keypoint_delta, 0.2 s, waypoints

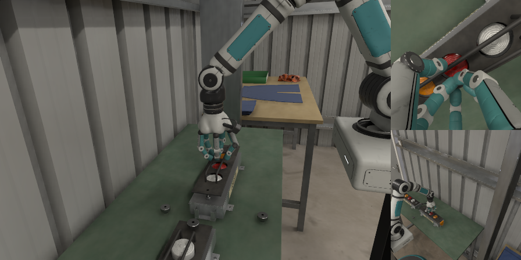R 52 386 779, 5 100 1, -95 4 31, 32, tips 0 -32 146, 7 -2 146, 11 16 145, -12 16 144, -4 -1 145. Base. Camera 490, -2 35 94, 100 4 0

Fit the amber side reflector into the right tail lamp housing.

R500514499487500505515499496t500517492i482506486m498482491r499486495l519506486 B500499500
